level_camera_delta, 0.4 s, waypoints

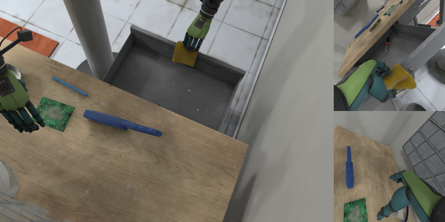R -335 747 285, 0 100 0, 50 0 -87, 96, tips 15 -12 123, 21 106 124, 4 106 125, -13 107 122, -28 104 102. L 159 1012 699, 1 100 0, 56 -1 83, 46, tips 14 -17 124, 21 -78 125, 4 -78 125, -12 -76 122, -28 -78 109. Camera 1872, 5 93 35, 100 -5 0

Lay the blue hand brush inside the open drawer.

L500500500500500500497t500500500i500502500m500502500r500500500l500500500
